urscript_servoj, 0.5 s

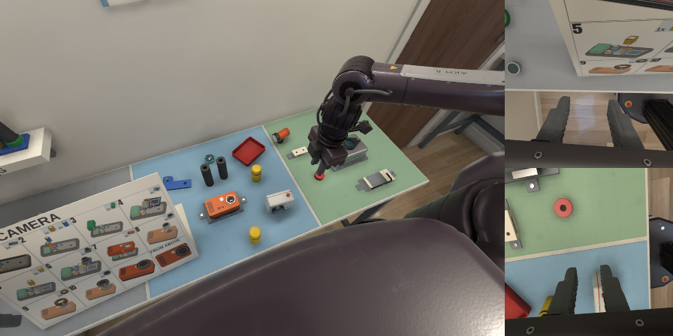R joints 95 81 -111 118 -76 -7 44, 361 -359 167, 0 0 -100, -99 13 0, 25. L joints 112 97 -128 112 -76 -8 -82, 321 451 150, -1 -1 -100, -12 -99 1, 42. Torso joints 875. Base. Camera 116 -29 721, 49 -23 -84, -43 -90 0
servoj([1.6623, 1.4212, -1.9339, 2.0654, -1.3251, -0.1183, 0.7600]) # right
rq_move(196) # right
servoj([1.9469, 1.6914, -2.2266, 1.9599, -1.3343, -0.1387, -1.4295]) # left
rq_move(157) # left
set_torso([0.875])
set_base([0.000, 0.000, 0.0000])

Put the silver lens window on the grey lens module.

servoj([1.6623, 1.4184, -1.9339, 2.0621, -1.3248, -0.1172, 0.7594]) # right
servoj([1.6994, 1.5888, -2.2469, 1.4993, -1.0176, 0.0294, -1.4317]) # left
set_base([0.000, 0.000, -0.0002])
